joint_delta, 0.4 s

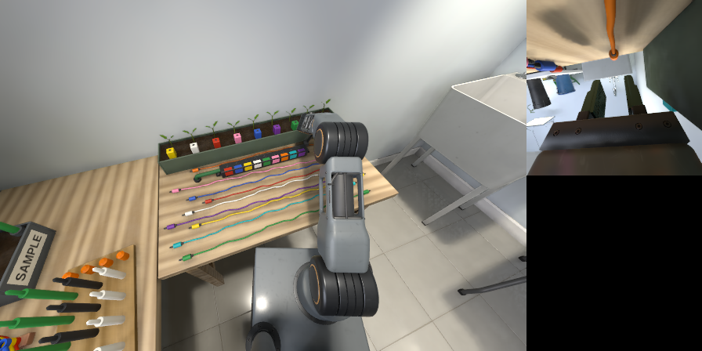R joints 0 50 76 -74 58 -64, 673 -154 63, 30 -81 -50, 94 34 1, 32. Torso joints 343. Base. Head 1 53. Camera 14 168 603, 60 1 -80, 2 -100 0

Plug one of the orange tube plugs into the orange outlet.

R505510495489492500491 B500500500
